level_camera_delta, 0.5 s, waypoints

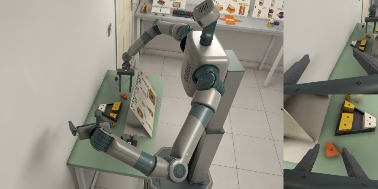R -66 1291 1454, -2 79 -62, -100 0 4, 66. L -217 891 783, -41 48 78, 91 12 40, 128. Base. Camera 1350, 3 67 74, 100 -5 0

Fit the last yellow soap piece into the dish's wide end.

R596498601486492501500 L500500501 B500500500
